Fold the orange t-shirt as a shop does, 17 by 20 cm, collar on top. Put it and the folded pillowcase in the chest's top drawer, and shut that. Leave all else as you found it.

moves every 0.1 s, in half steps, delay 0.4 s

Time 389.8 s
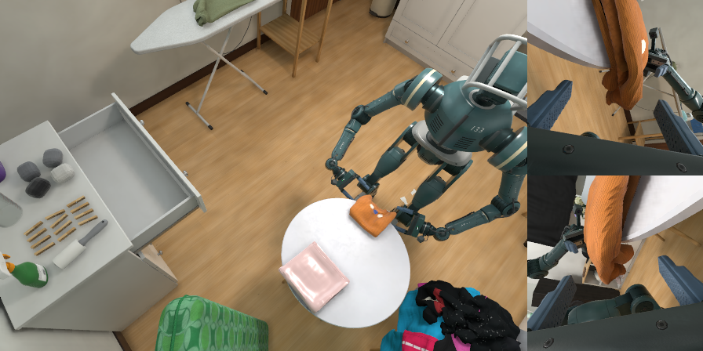C562 R636858409568520430447580472098e636812504 L671858381414521547512420559097e782815381

R524500476 L470500517
R517500483 L478498512
R509500490
L496500503
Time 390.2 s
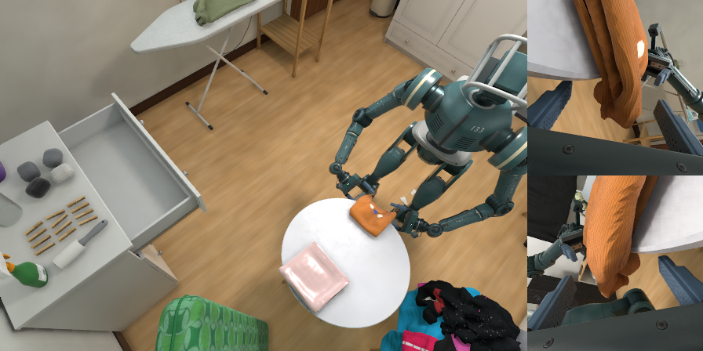C562 R642858403569521431446578469098e637814501 L664858385414521547514422561097e777817382

R500500500
hold
R500500500502502500497 L502500500500500500497
R500498502504502497500 L504498501504500497497
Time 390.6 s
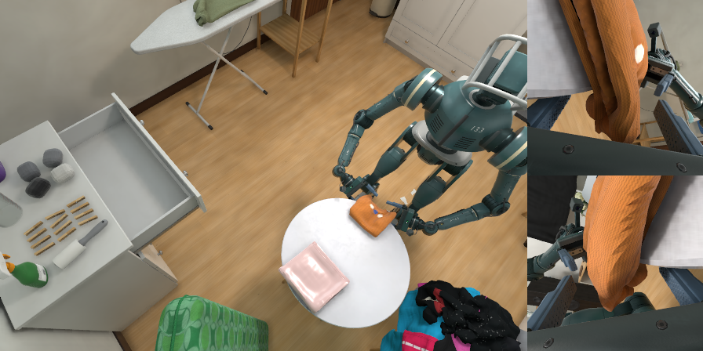C562 R645858400569521431446578469098e639815499 L660858387414521547514422561097e773818383

R503496506507502493500 L506494501509500494494
R505492505512504488494 L507492503517498491500
R507490503516504483487 L508490501520498489494
R502488502517504481500 L508490499522498488500
R500490500519504481493 L504490497522500488493
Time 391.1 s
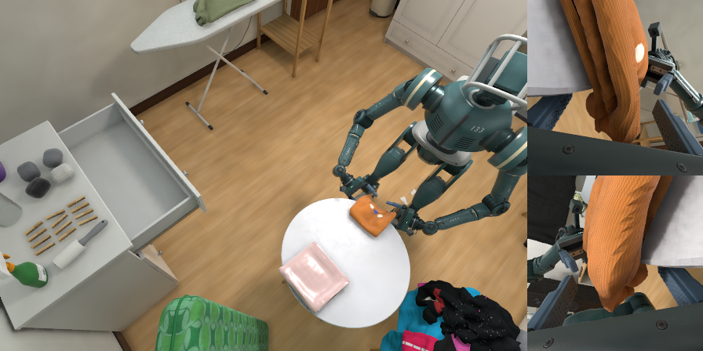C562 R645858400568521430446579471095e639815499 L660858388414521547513421560094e774818383

R498490500519504483500 L501490496522500486500
R498490498519504483493 L501490494520500487492
R495492497517504483500 L499490494520498485500
R493492495518502485488 L497492492520498485488
